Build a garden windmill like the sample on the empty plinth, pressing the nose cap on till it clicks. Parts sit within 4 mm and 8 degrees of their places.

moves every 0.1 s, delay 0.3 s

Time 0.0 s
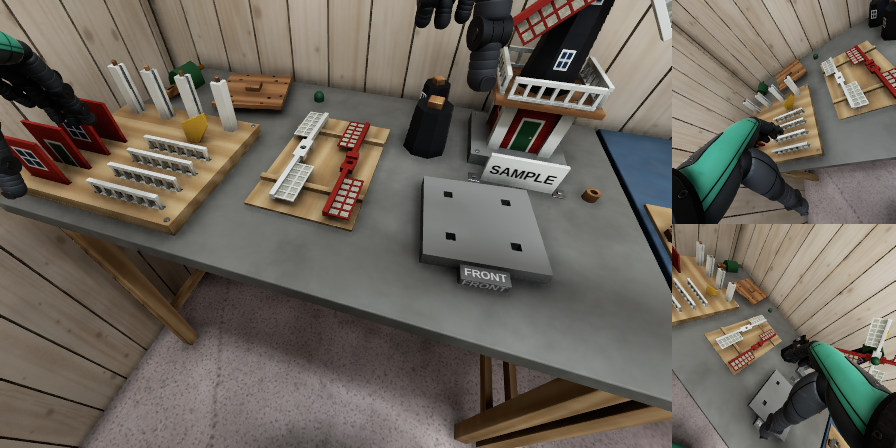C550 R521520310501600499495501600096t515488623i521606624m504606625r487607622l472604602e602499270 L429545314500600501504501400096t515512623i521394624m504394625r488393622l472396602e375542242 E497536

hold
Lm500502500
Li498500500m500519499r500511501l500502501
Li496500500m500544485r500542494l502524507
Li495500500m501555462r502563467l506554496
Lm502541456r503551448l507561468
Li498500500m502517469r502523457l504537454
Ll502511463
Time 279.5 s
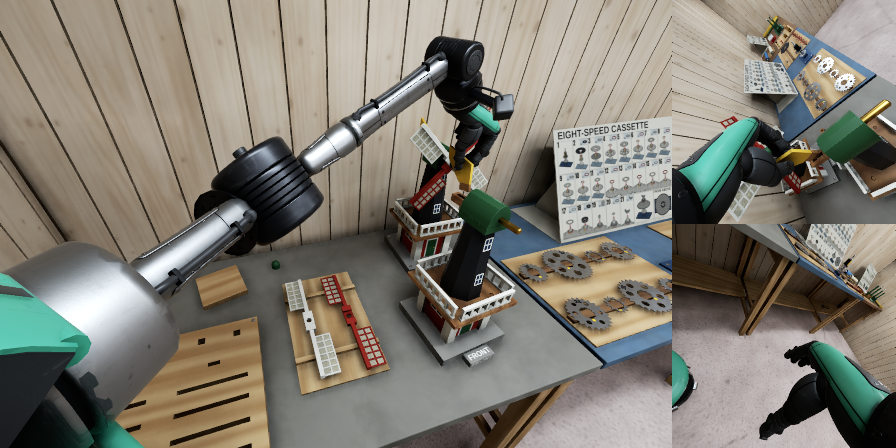C536 R611671197500600500548500588096t515488623i521606624m504606625r487607622l472604602e537581145 L563562390491597523407501462001t515461624i523445625m506445625r490458556l478458551e481542324 E529534

L500500500501501499500
L500501500
L500501499501502498500
L500501499501502498500
L499501499501502498500
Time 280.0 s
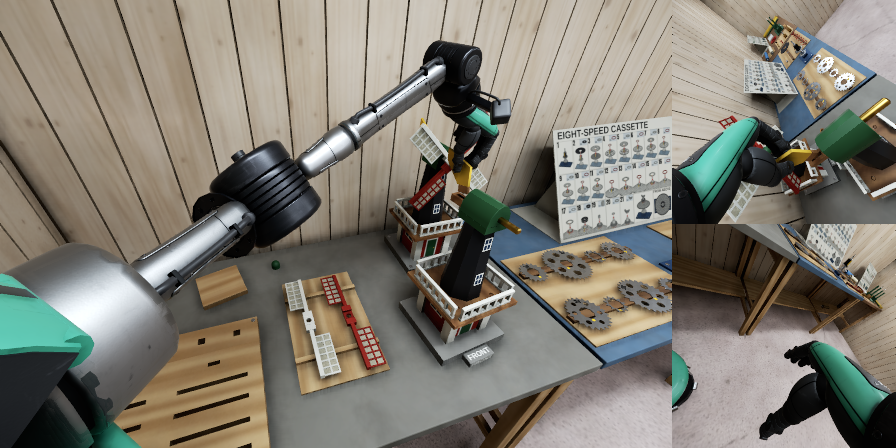C536 R611671197500600500548500588096t515488623i521606624m504606625r487607622l472604602e537581145 L563563391492597524407501463001t515461624i523445625m506445625r490458556l478458551e480543325 E529534

L499501499501502499500t501487495m499508496r500499500
L500502500
L500503500
L500503500
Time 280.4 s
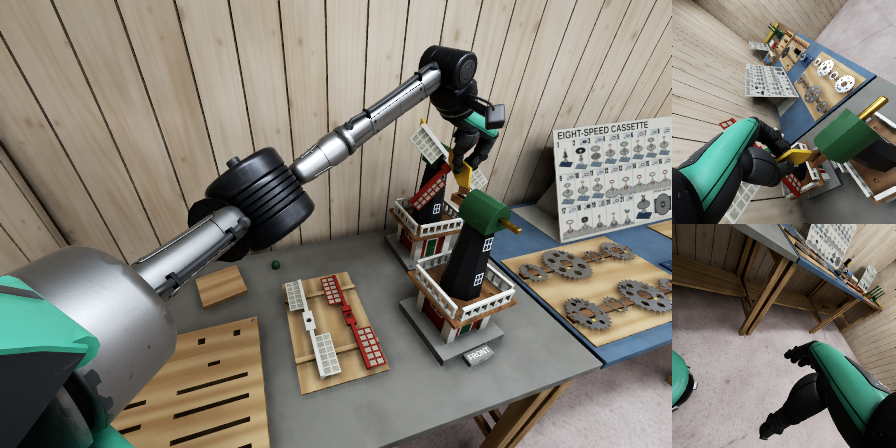C536 R611671197500600500548500588096t515488623i521606624m504606625r487607622l472604602e537581145 L563563390495597525406504465001t515461624i523445625m506445625r490458556l478458551e478545325 E529534

L500503500
L500503500
L500503500
L499501501501500500500
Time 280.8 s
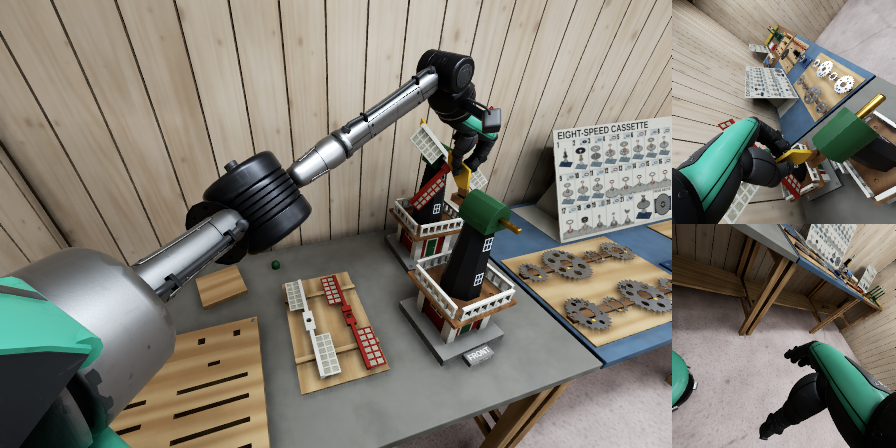C536 R611671197500600500548500588096t515488623i521606624m504606625r487607622l472604602e537581145 L563564390496596526406505466001t515461624i523445625m506445625r490457556l478458551e477546326 E529534

L499500501503500501500
L501500498507500502500
L502500494510500504500e493502503
L502501493511500505500
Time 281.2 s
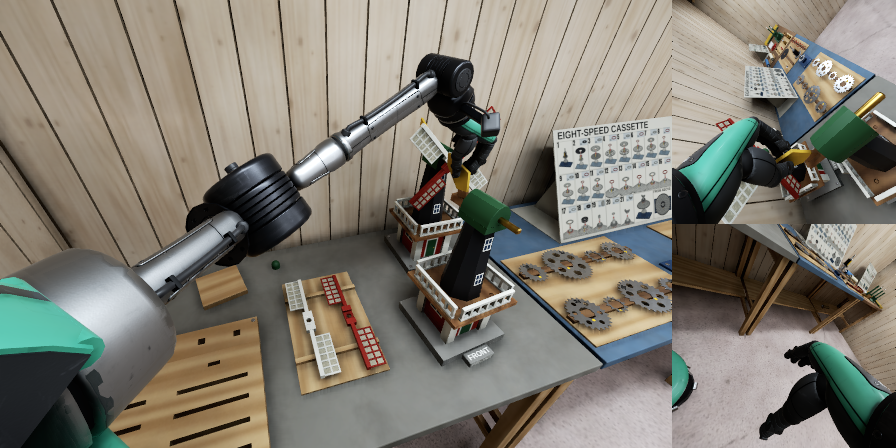C536 R611671197500600500548500588096t515488623i521606624m504606625r487607622l472604602e537581145 L563566390495596526406505466001t515461624i523445625m506445625r490457556l478458551e477547326 E529534

L502501494509500504500
L502502497505500502500
L501502499
hold
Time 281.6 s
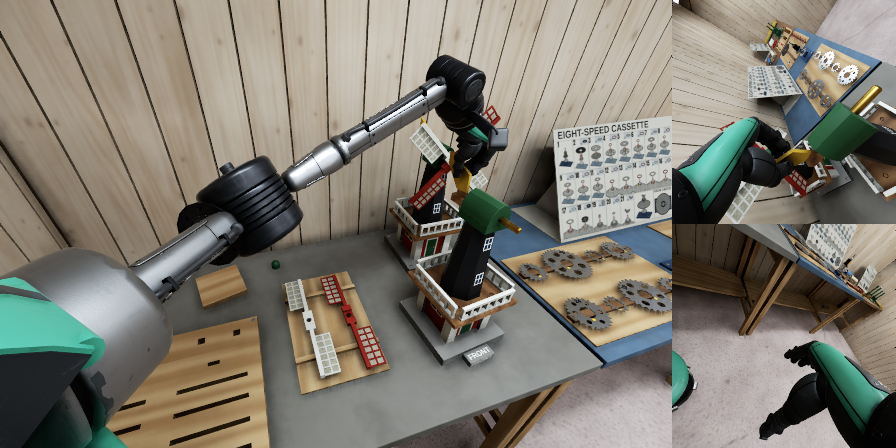C536 R611670197500600500548500588096t515488623i521606624m504606625r487607622l472604602e537581145 L563565389491592538406504467001t515461624i523445625m506445625r490457556l478458551e474548326 E529534

hold
hold
L500503499
L500507499t501490497i499505498m500505497
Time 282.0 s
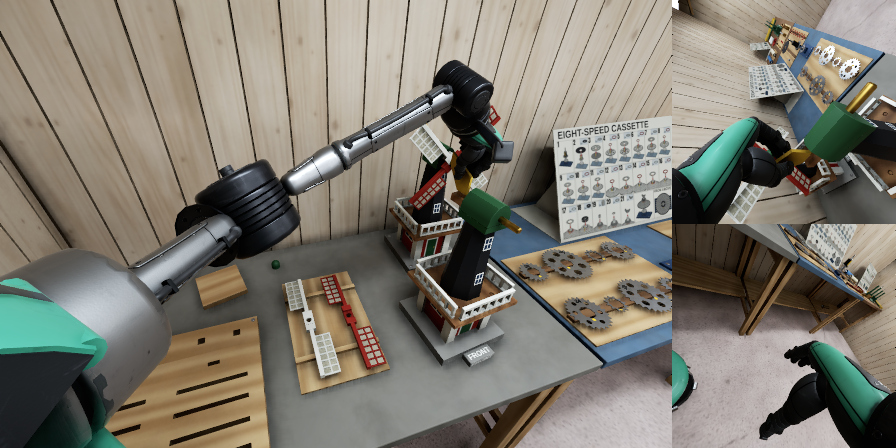C536 R611670197500600500548500588096t515488623i521606624m504606625r487607622l472604602e537581145 L563566388489590542406504467001t515461624i523445625m506445625r490457556l478458551e474548326 E529534

L500506500t500496499i500502499m500502499
Lt500501500i500499500m500499500
Lt500501500i500499500m500499500
Lt500502500i500498500m500498500
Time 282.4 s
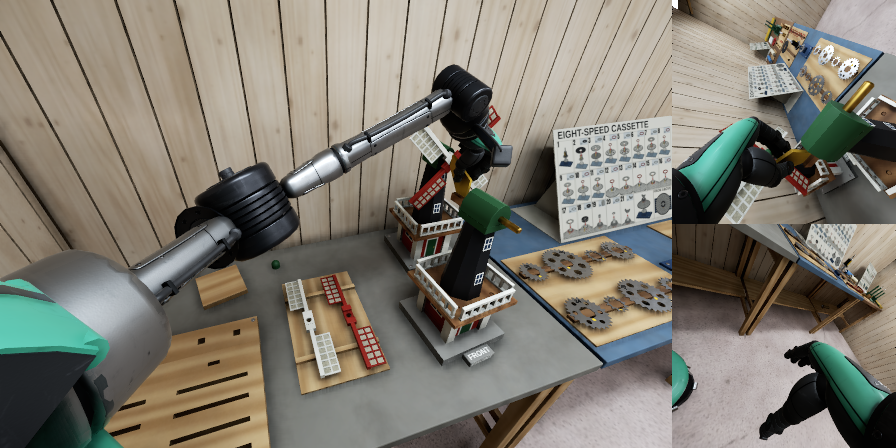C536 R611670197500600500548500588096t515488623i521606624m504606625r487607622l472604602e537581145 L563568388489590542406504467002t515462624i523445625m506445625r490457556l478458551e473549326 E529534

Lt500502500i500497500m500498500
Lt500505500i500494500m500494500r500501501l500501501
Lt500505500m500494500r500500503
Lr500502506l500501504
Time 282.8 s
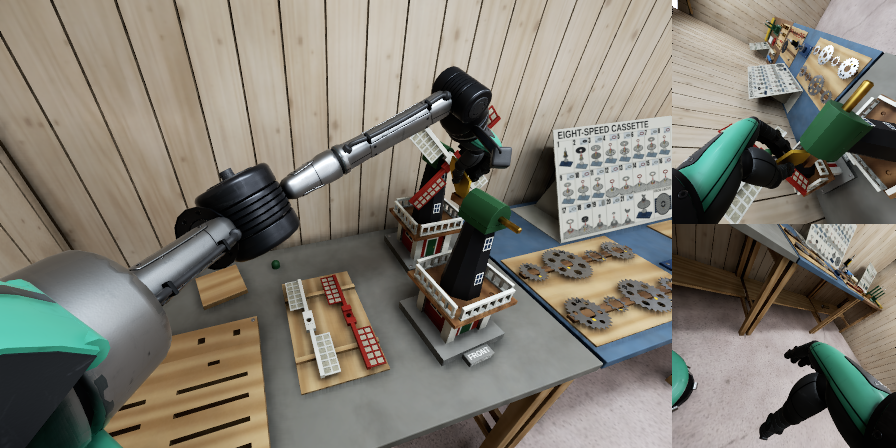C536 R611670197500600500548500588096t515488623i521606624m504606625r487607622l472604602e537581145 L563568388489590542406504467006t515464624i524443625m506443625r490457556l478458551e473550326 E529534

Lr500501504
L500498499t500498500r500502507l501501507
L501492496t500499500i500502500m500502500r500500502l501501503
L502485493r500500502
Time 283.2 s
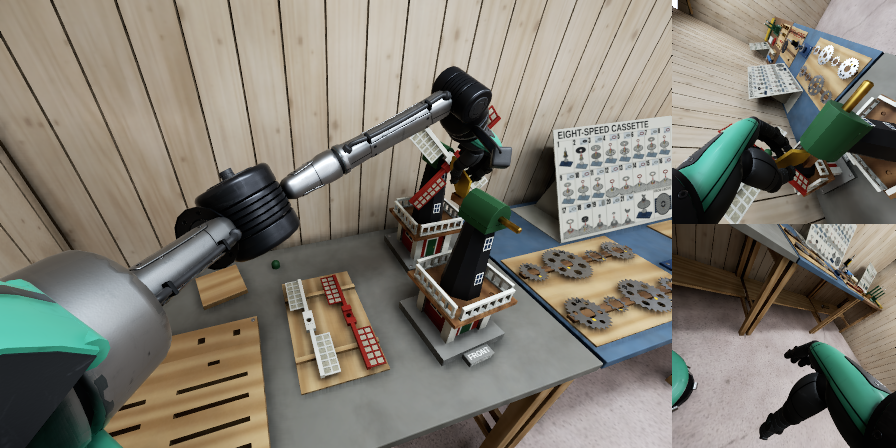C536 R611670197500600500548500588096t515488623i521606624m504606625r487607622l472604602e537581145 L563568388489590542406504467016t515469624i524438625m506437625r490458559l478460552e473550326 E529534

L502480491r500500502l500500502
L502478490r500500502l500500502
L502477492r500500501
L501479495
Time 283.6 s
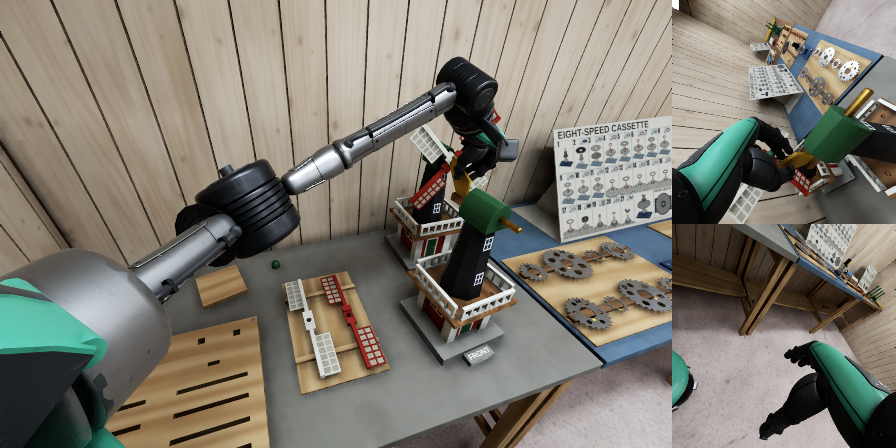C536 R611670197500600500548500588096t515488623i521606624m504606625r487607622l472604602e537581145 L564564386489590542406504467014t515468624i524439625m506439625r490459564l478461557e474548326 E529534

L500481500
L500484502
L500490502
hold
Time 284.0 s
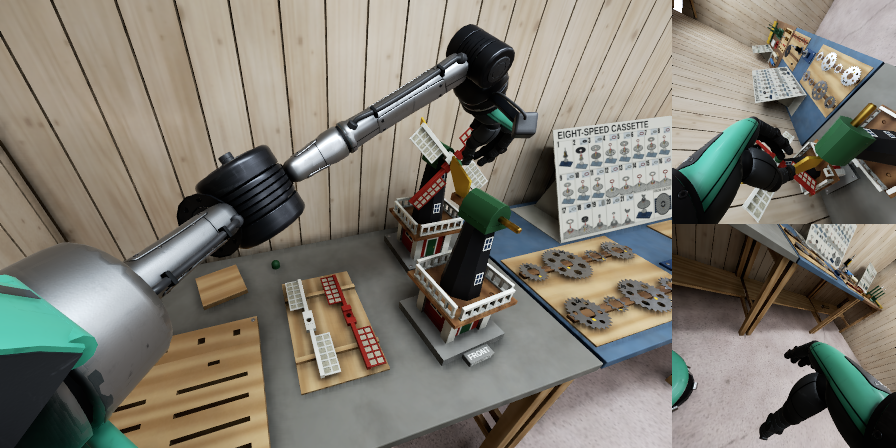C536 R611670197500600500548500588096t515488623i521606624m504606625r487607622l472604602e537581145 L565555384489590542406504467014t515468624i524439625m506439625r490459566l478461559e475544326 E529534

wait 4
L499500500
hold
hold
hold
